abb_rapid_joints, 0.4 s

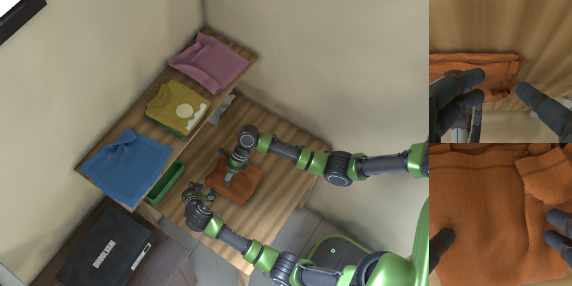R joints -15 34 66 38 -86 105, 659 0 847, 5 0 -100, 1 -100 0, 89, tips 0 -54 145, 12 53 147, -12 51 146. L joints 5 26 76 -141 58 0, 706 134 881, 7 -62 -78, 100 1 9, 30, tips 0 24 146, 12 -23 147, -12 -23 147. Torso joints 598. Base. Camera 282 552 2493, 29 -34 -90, -81 -58 -4
T_ROB_R: MoveAbsJ [-14.7,33.9,66.0,38.1,-86.3,105.3], vmax, fine, tool0;
T_ROB_R: g_MoveTo 88.7;
T_ROB_R: Set_thumb [0.0,-54.0,145.3];
T_ROB_R: Set_index [11.5,52.5,146.6];
T_ROB_R: Set_middle [-11.5,51.1,146.4];
T_ROB_L: MoveAbsJ [5.3,25.6,76.3,-141.3,58.3,0.3], vmax, fine, tool0;
T_ROB_L: g_MoveTo 29.9;
T_ROB_L: Set_thumb [0.0,23.9,145.6];
T_ROB_L: Set_index [11.5,-23.3,146.5];
T_ROB_L: Set_middle [-11.5,-22.8,146.5];
Set_torso [598.4];
Set_base [0.0,0.0,0.0];

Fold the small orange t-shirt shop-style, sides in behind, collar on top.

T_ROB_R: MoveAbsJ [-13.3,32.6,73.9,39.8,-87.9,105.2], vmax, fine, tool0;
T_ROB_R: g_MoveTo 105.0;
T_ROB_R: Set_thumb [0.0,-61.7,145.2];
T_ROB_R: Set_index [11.5,60.5,146.6];
T_ROB_R: Set_middle [-11.5,60.3,146.5];
T_ROB_L: MoveAbsJ [5.3,25.5,76.2,-141.3,58.2,0.3], vmax, fine, tool0;
T_ROB_L: g_MoveTo 30.2;
T_ROB_L: Set_thumb [0.0,24.2,145.7];
T_ROB_L: Set_index [11.5,-23.5,146.5];
T_ROB_L: Set_middle [-11.5,-23.1,146.6];
